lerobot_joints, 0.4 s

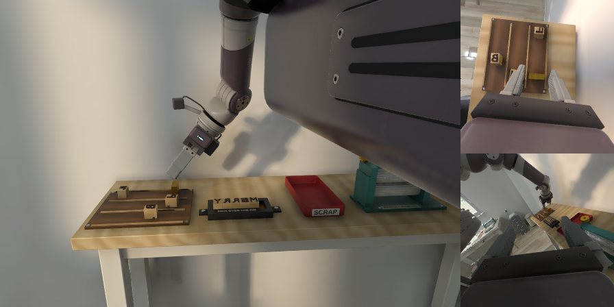R joints 56 23 84 76 -119 -85 -163, 289 -181 1045, 45 89 -7, 83 -45 -33, 94. L joints -2 76 16 57 120 -46 131, 560 307 878, 8 63 -78, 99 -17 -4, 50. Torso joints 843. Base. Camera -119 276 1119, 95 -14 -29, -15 -99 -1
{"right_j1.pos": 56.3, "right_j2.pos": 23.2, "right_j3.pos": 83.6, "right_j4.pos": 75.7, "right_j5.pos": -119.3, "right_j6.pos": -84.8, "right_j7.pos": -162.8, "right_grip.pos": 100, "left_j1.pos": -2.5, "left_j2.pos": 75.9, "left_j3.pos": 15.9, "left_j4.pos": 57.0, "left_j5.pos": 119.6, "left_j6.pos": -46.3, "left_j7.pos": 131.2, "left_grip.pos": 53, "t1.pos": 843.2, "forward.pos": 0.0, "left.pos": 0.0, "turn_left.pos": 0.0}

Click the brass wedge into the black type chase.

{"right_j1.pos": 56.3, "right_j2.pos": 23.2, "right_j3.pos": 83.6, "right_j4.pos": 75.6, "right_j5.pos": -119.3, "right_j6.pos": -84.9, "right_j7.pos": -162.8, "right_grip.pos": 100, "left_j1.pos": -2.3, "left_j2.pos": 79.5, "left_j3.pos": 14.4, "left_j4.pos": 53.0, "left_j5.pos": 121.4, "left_j6.pos": -49.0, "left_j7.pos": 134.0, "left_grip.pos": 53, "t1.pos": 843.2, "forward.pos": 0.1, "left.pos": 0.0, "turn_left.pos": 0.0}
